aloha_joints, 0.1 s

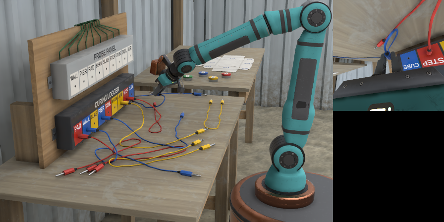R joints 7 -11 126 -42 34 61, 623 -157 79, 52 -45 -73, 64 77 -1, 15. Camera 594 1914 637, -1 -95 -30, -100 1 -1
[0.128, -0.192, 2.197, -0.737, 0.593, 1.071, 0.13]

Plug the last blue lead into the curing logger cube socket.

[0.179, -0.181, 2.187, -0.433, 0.427, 0.582, 0.07]
